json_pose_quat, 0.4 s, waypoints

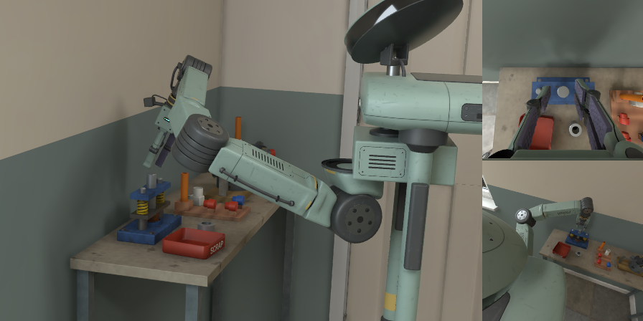R 715 -246 193, 41 -5 -91, -14 -99 0, 42. Base. Camera 269 1690 600, 11 -97 -20, -99 -12 4
{"arm": {"position": [0.715, -0.246, 0.193], "rotation": [0.013, 0.975, -0.067, 0.212], "gripper": 0.042}, "base": [0.000, 0.000, 0.000]}

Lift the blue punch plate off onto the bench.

{"arm": {"position": [0.715, -0.246, 0.155], "rotation": [0.014, 0.975, -0.066, 0.213]}}
